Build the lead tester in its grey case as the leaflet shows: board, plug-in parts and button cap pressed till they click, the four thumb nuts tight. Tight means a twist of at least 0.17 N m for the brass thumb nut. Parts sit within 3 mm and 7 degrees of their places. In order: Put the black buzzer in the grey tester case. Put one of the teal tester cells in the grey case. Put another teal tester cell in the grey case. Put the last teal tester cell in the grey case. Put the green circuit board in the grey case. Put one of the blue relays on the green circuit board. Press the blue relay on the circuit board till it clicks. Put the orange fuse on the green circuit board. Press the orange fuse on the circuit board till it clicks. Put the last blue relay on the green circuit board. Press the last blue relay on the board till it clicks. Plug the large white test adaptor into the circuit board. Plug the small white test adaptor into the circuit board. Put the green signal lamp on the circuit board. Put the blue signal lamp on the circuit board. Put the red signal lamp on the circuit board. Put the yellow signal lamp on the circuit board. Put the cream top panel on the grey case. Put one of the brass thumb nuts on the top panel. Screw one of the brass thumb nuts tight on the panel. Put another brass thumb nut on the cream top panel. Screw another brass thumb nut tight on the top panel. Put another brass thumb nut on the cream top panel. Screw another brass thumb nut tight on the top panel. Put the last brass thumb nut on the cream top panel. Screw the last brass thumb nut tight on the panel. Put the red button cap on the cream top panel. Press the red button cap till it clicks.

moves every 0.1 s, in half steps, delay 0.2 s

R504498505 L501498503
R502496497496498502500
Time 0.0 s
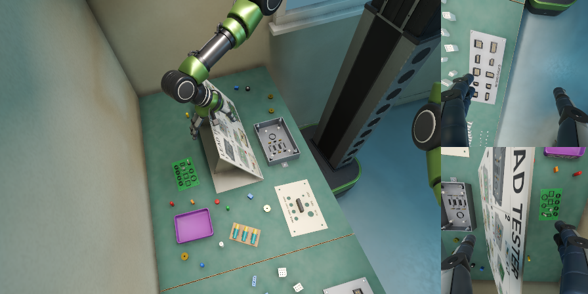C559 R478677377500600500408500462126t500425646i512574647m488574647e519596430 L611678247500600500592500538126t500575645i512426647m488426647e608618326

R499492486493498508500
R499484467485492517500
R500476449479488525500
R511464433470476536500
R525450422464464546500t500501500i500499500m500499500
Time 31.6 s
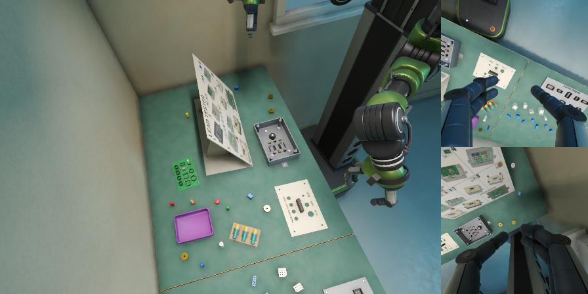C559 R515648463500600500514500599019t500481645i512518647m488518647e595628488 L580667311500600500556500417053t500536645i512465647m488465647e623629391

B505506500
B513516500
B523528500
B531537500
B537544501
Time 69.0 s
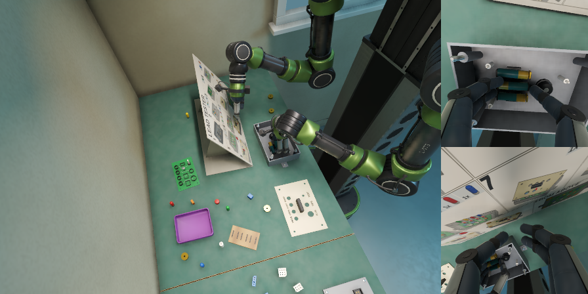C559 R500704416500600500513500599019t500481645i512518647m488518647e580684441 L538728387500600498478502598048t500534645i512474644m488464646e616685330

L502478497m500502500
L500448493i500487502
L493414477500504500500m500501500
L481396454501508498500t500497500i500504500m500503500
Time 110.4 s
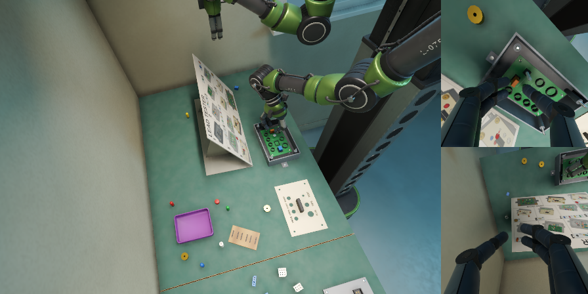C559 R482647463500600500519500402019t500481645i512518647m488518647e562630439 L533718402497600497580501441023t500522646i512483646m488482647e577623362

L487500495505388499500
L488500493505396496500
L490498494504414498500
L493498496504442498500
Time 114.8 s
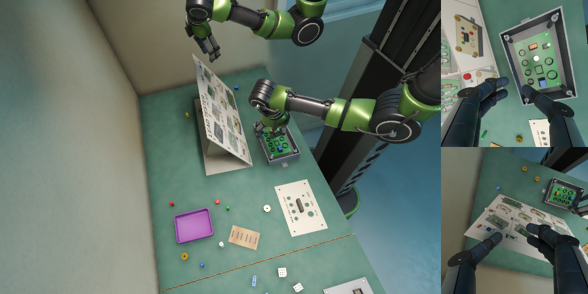C559 R474652432521598504571488431039t500471645i512528647m488528647e550629436 L525705379477597512592525469021t500520646i512482646m488482647e598630339

R457524343468402460500 L478474387461616484500
R464522356467420465500 L474470378462612473500
R469518375470438473500 L475468369469608470500
R480512407478460482500 L475466356477610480500
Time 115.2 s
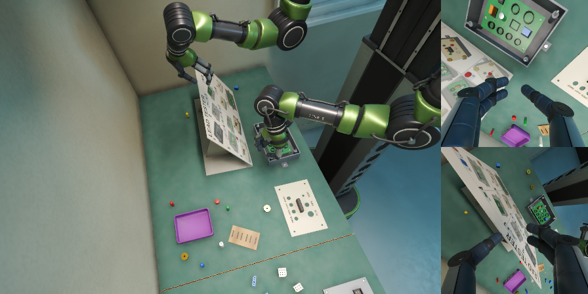C559 R467656405541591509591460487039t500471645i512528647m488528647e534625428 L521700360486599509549515414020t500519645i512482646m488482647e600630338

R488506437485476489500 L478466351485610489500
R498502468491488495500 L484470365492594498500
L487476395495568501500
R501500498 L491484437496538502500
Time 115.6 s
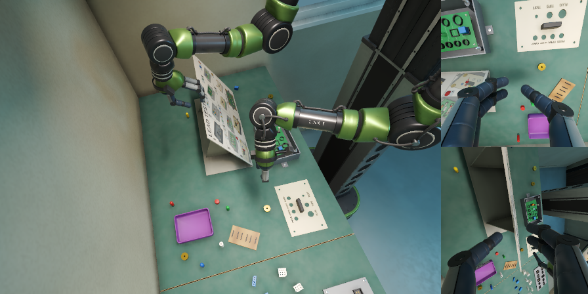C559 R463659389549586510585450514039t500471645i512528647m488528647e526622423 L517695336501600502488502401020t500519645i512482646m488482647e604630337

L495492469496518502500
hold
L501500498
hold
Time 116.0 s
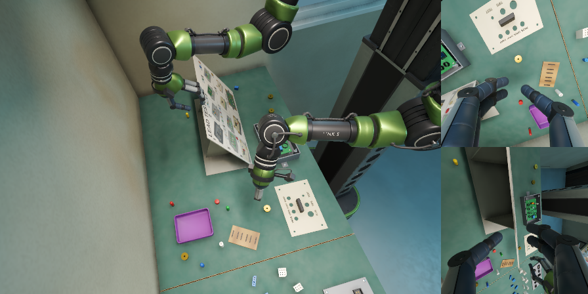C559 R463659388550586509585450516039t500471645i512528647m488528647e526622423 L515692325500600501466501406020t500519645i512482646m488482647e607630337

hold
hold
hold
hold
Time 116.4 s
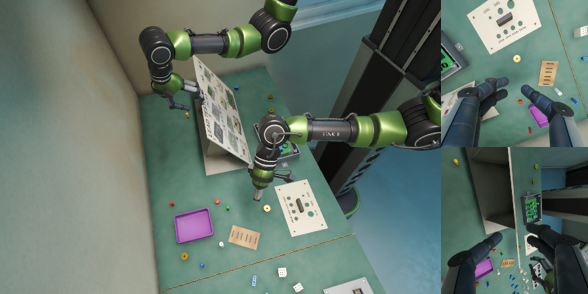C559 R463659388549586509585450516039t500471645i512528647m488528647e526622423 L515693325500600500465500406020t500519645i512482646m488482647e607630337

R501500503
hold
hold
hold
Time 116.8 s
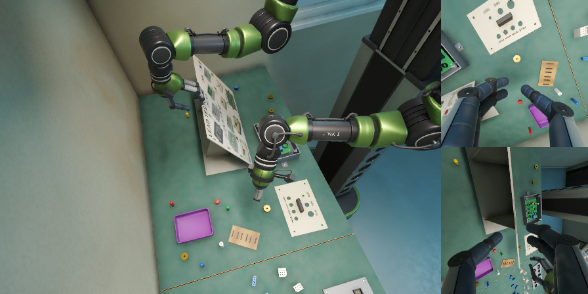C559 R463659388549586509585450516039t500471645i512528647m488528647e526622423 L515693325500600500465500406020t500519645i512482646m488482647e607630337

R510508503
R519520507
R532540509
R539554509
R537554508
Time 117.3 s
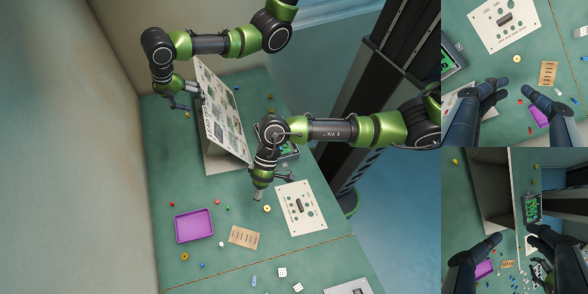C559 R465661389550586509585450516039t500471645i512528647m488528647e529623424 L515693325500600500465500406020t500519645i512482646m488482647e607630337

R528542507
R516524505
hold
hold
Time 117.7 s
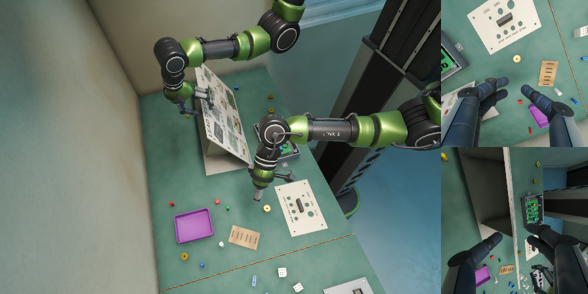C559 R470669390550586509585450516039t500471645i512528647m488528647e534625426 L515693325500600500465500406020t500519645i512482646m488482647e607630337

Rt500504500i500495500m500495500
Rt500505500
Rt500505500i500495500m500494500
Rt500505500i500495500m500494500
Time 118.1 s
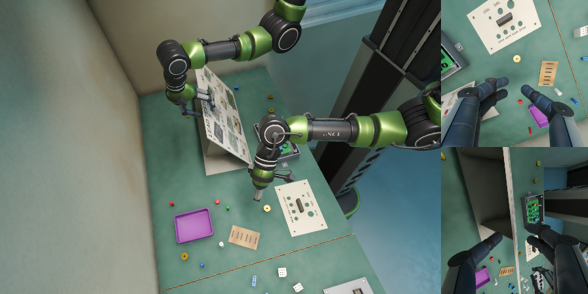C559 R470670390550586509585450516036t500473645i512526647m488526647e534625426 L515693325500600500465500406020t500519645i512482646m488482647e607630337

Rt500505500i500495500m500494500
Rt500505500i500495500m500494500
Rt500505500i500495500m500494500
Rt500505500i500495500m500494500
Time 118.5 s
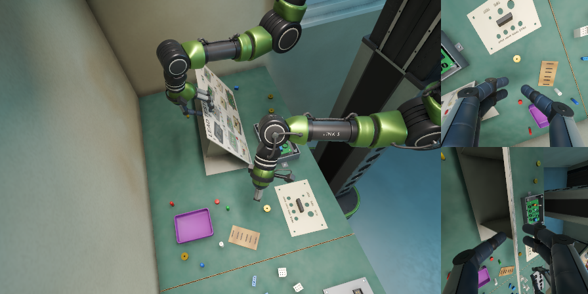C559 R470670390549586509585450516023t500479645i512520647m488519647e534625426 L515693325500600500465500406020t500519645i512482646m488482647e607630337

Rt500505500i500495500m500494500
Rt500505500i500494500m500494500
Rt500505500i500494500m500494500
Rt500505500i500494500m500494500
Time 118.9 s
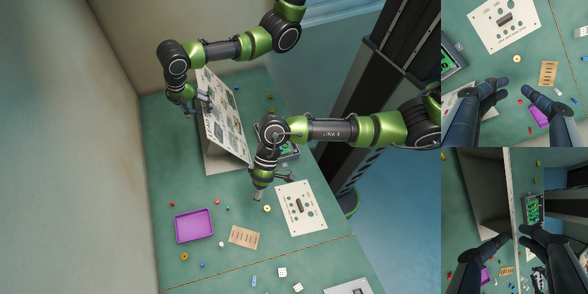C559 R470670390550586509585450516011t500485645i512514647m488512647e534625426 L515693325500600500465500406020t500519645i512482646m488482647e607630337

Rt500505500i500494500m500494500
Rt500505500i500494499m500499499
Rt500502499i500497499m500496498
Rt500508496i500494497m500491496
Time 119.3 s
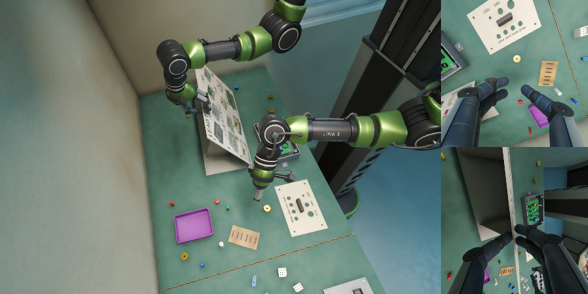C559 R470670390549586509585450516000t500490646i512508647m488507648e534625426 L515693325500600500465500406020t500519645i512482646m488482647e607630337

Rt500513492i500489494m500487494
Rt500515492i500488494m500486494
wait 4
R504498489
R507498476500502500500
R511498458500504500500
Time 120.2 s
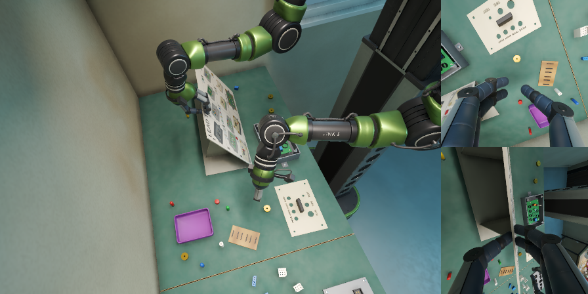C559 R470670390550586509585450516000t500491645i512506646m488506647e534625426 L515693325500600500465500406020t500519645i512482646m488482647e607630337

R516498445
R520498435499504502500
R518498434499506502500
R514498444
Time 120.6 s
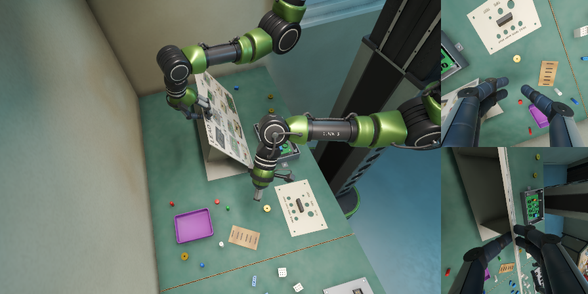C559 R472670382550586508585450514000t500491645i512506646m488507647e533625423 L515693325500600500465500406020t500519645i512482646m488482647e607630337

R511498458500504500500
R509498477i500491496m500485493
hold
R504498498
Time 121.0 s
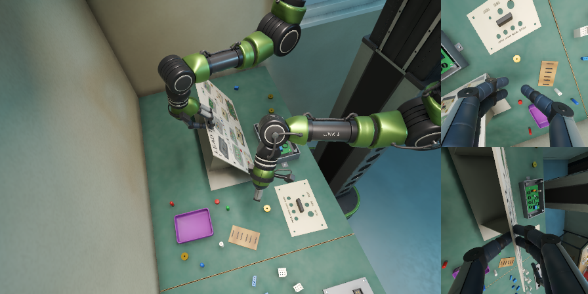C559 R474670373550586507586450512000t500491645i512505646m488507647e532624420 L515693325500600500465500406020t500519645i512482646m488482647e607630337

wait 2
R502498501t500511495i500493497m500489495
Rt500504498i500498499m500496498
Rt500499500i500501500m500501500
Rt500498500i500502500m500502500
Rt500497500i500503500m500503500
Rt500496500i500504500m500504500
Rt500489500i500512500m500512499
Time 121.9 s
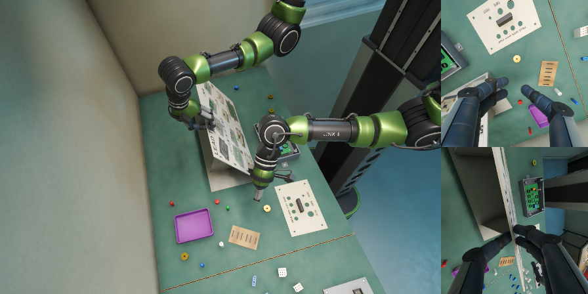C559 R474670373550586507586450512003t500488645i512508646m488509647e532624420 L515693325500600500465500406020t500519645i512482646m488482647e607630337

Rt500492500m500510499
hold
hold
R500494500
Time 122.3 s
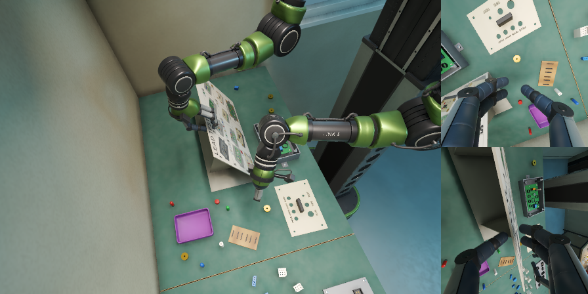C559 R474670373550586507586450512022t500480645i512518646m488519646e532624420 L515693325500600500465500406020t500519645i512482646m488482647e607630337

R487474499
R474450497
R464434495
R463432497
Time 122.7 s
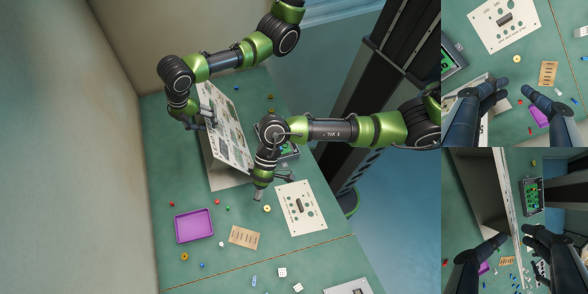C559 R472667373550587507586450512023t500479645i512519646m488520646e530623419 L515693325500600500465500406020t500519645i512482646m488482647e607630337

R473450498
hold
hold
hold
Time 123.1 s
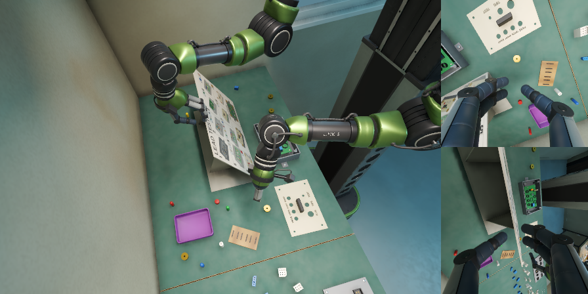C559 R467658372550587507586450512023t500479645i512519646m488520646e525620416 L515693325500600500465500406020t500519645i512482646m488482647e607630337

hold
R515492522507512504500t500501500i500499500m500498500
R527486548515526506500t500502500
R547486590525548512500
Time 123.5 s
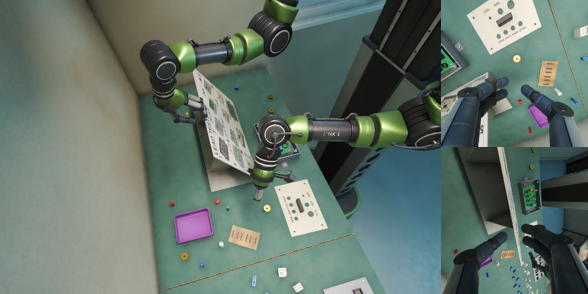C559 R467657373549587507586450510023t500480645i512519646m488520646e526620417 L515693325500600500465500406020t500519645i512482646m488482647e607630337

R561492621531566518500t500504499i500497499m500497499
R565510642536580526500t500500501i500499500m500499500
R562530648536588530500t500503499i500498500m500497499
R551554646536592530500t500498501i500501501m500501501
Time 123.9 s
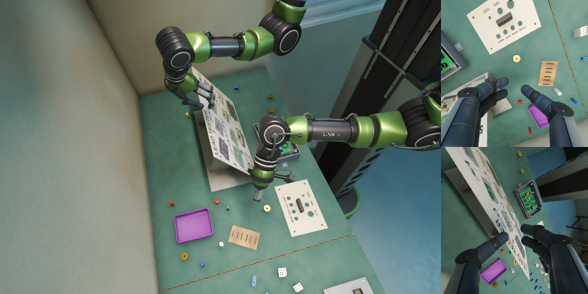C559 R476656390543590505588460472018t500482645i512517646m488517646e538626426 L515693325500600500465500406020t500519645i512482646m488482647e607630337

R543574641535596527500
R532590635533598524500
R526600629529598522500
R525604628525596521500
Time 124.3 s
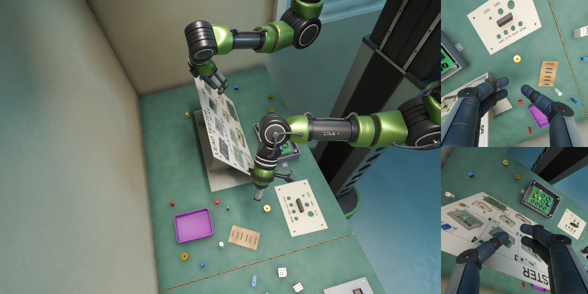C559 R483667415529596503562483423020t500481646i512518646m488518647e554630436 L515692325500600500465500406020t500519645i512482646m488482647e607630337

R527604627520594521500
R533602630517586522500
R536598632513578521500
R540594634510568522500
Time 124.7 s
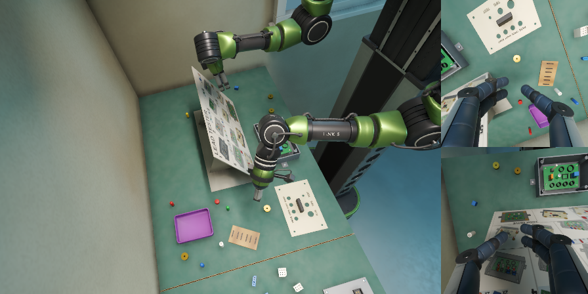C559 R487685436518598501512499401020t500481646i512518646m488518647e563630440 L515693325500600500465500406020t500519645i512482646m488482647e607630337

R541590635506560522500
R543590632502550520500
R543592625502540517500
R536594600502524513500
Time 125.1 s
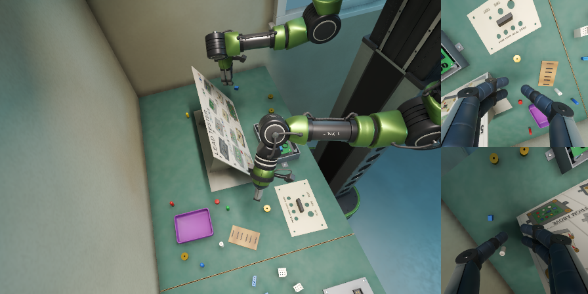C559 R493701459507600500475501403020t500481646i512518646m488518647e570630439 L515693325500600500465500406020t500519645i512482646m488482647e607630337

R528592572501510510500
R516576540501500505500
R508556518
R503530506
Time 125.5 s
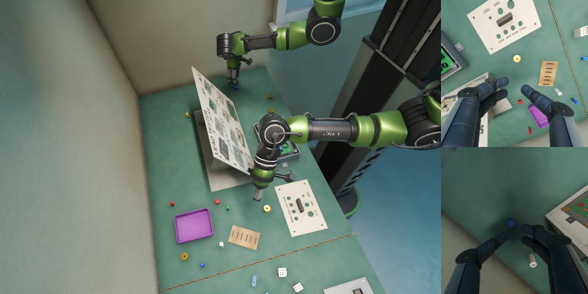C559 R498716473501600499465499406020t500481646i512518646m488518647e570630437 L515693325500600500465500406020t500519645i512482646m488482647e607630337

R502514501
hold
hold
hold
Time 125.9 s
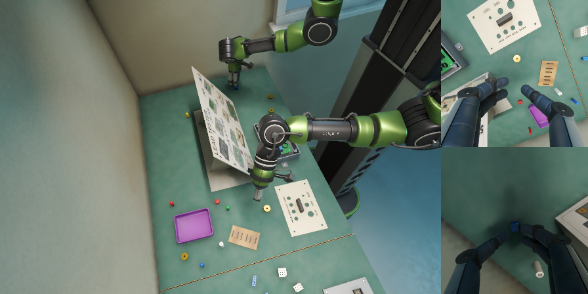C559 R498721474500600500465500406020t500481646i512518646m488518647e568630437 L515693325500600500465500406020t500519645i512482646m488482647e607630337

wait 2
R503516499500496500500
R503532499500490500500
R503546499
R501546498
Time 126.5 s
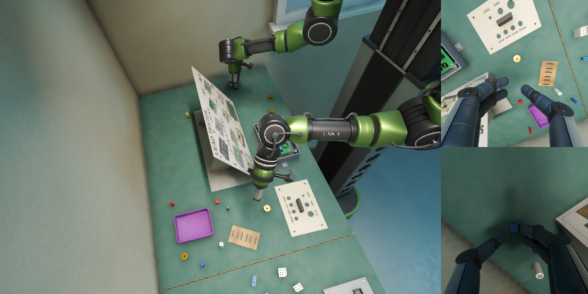C559 R498723474501600500467500405020t500481646i512518646m488518647e568630437 L515693325500600500465500406020t500519645i512482646m488482647e607630337

R500532500
hold
hold
Rt500505500i500496500m500495500
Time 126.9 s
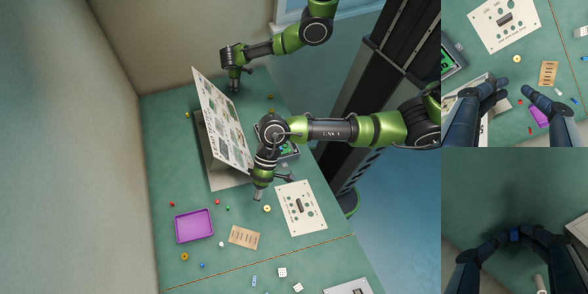C559 R498729474501600500470500405020t500481646i512518646m488518647e565630438 L515693325500600500465500406020t500519645i512482646m488482647e607630337

Ri500495500m500494500
Rt500505500i500495500
Rt500505500i500495500m500494500
Rt500501500i500495500m500499500
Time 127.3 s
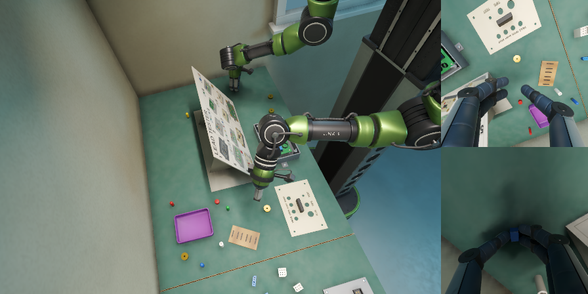C559 R498729474500600500470500405012t500485646i512514647m488514647e565630438 L515693325500600500465500406020t500519645i512482646m488482647e607630337

Rt500503498i500498499m500497498
R503500499t500506497i500497498m500495497
Rt500507497m500495498
Ri500496499
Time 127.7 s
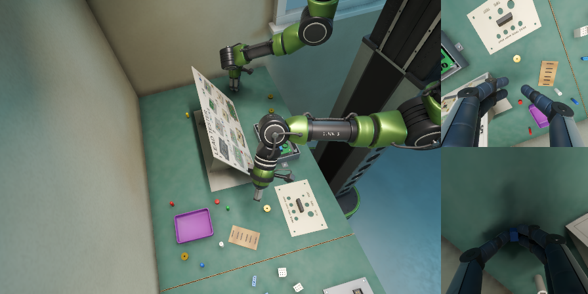C559 R498729474500600500470500405010t500486645i512513647m488513647e565630438 L515693325500600500465500406020t500519645i512482646m488482647e607630337

Ri500496499
hold
hold
R502470501
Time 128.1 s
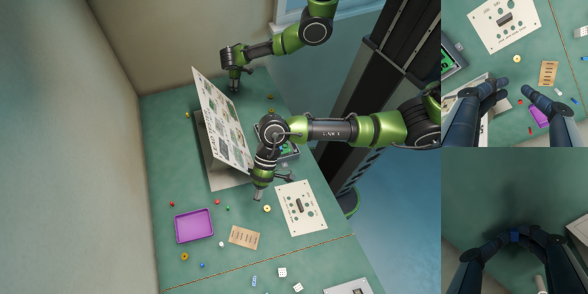C559 R498729474500600500470500405010t500486645i512513647m488513647e565630438 L515693325500600500465500406020t500519645i512482646m488482647e607630337

R502440497500496500500
R503406471500476500500
R505392436500452500500
R506408390500428500500
